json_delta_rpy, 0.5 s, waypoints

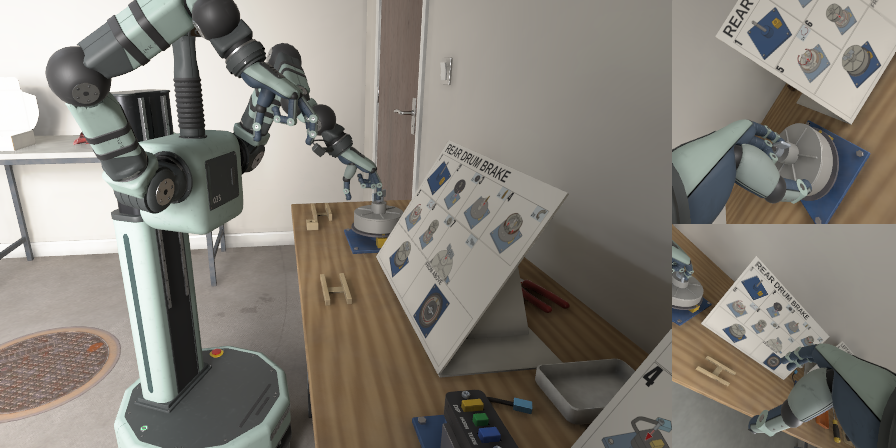R 443 -303 307, -2 0 -100, 98 18 -2, 75, tips 13 -5 104, 20 83 105, 5 83 105, -9 34 56. L 489 26 121, 0 1 -100, -97 -24 0, 36, tips 13 -8 104, 12 -78 104, 5 -36 62, -8 -34 55. Base. Camera 764 -993 421, -30 89 -33, 95 32 0

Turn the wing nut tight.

{"right": {"position": {"x": -1.0, "y": 1.9, "z": 0.9}, "rotation": {"roll": -0.1, "pitch": 0.0, "yaw": 0.0}, "thumb": {"thumb_x": -0.1, "thumb_y": 0.0, "thumb_z": 0.0}, "index": {"index_x": -0.1, "index_y": 0.5, "index_z": 0.1}, "ring": {"ring_x": 0.0, "ring_y": 0.0, "ring_z": -0.5}}, "left": {"position": {"x": 15.5, "y": 42.2, "z": -0.4}, "rotation": {"roll": -0.1, "pitch": 0.6, "yaw": -11.4}, "grip": 0.39, "index": {"index_x": 1.1, "index_y": 10.2, "index_z": 0.5}, "middle": {"middle_x": 0.0, "middle_y": 0.0, "middle_z": 0.1}, "ring": {"ring_x": 0.0, "ring_y": -0.3, "ring_z": -0.5}}, "base": {"forward": -0.2, "left": -0.1, "turn_left": 0.0}}
